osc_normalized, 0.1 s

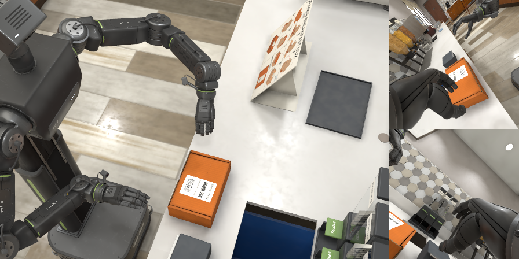R 430 -156 1071, 86 5 -51, 52 -1 86, 62, tips 12 2 104, 18 77 106, 3 76 105, -11 77 102, -23 78 91. L 529 161 1099, -1 3 -100, -20 98 3, 37, tips 13 -14 104, 18 -64 105, 4 -64 106, -11 -64 102, -23 -66 92. Base. Camera 815 -641 2323, -20 53 -83, 95 32 -3

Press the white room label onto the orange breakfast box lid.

done
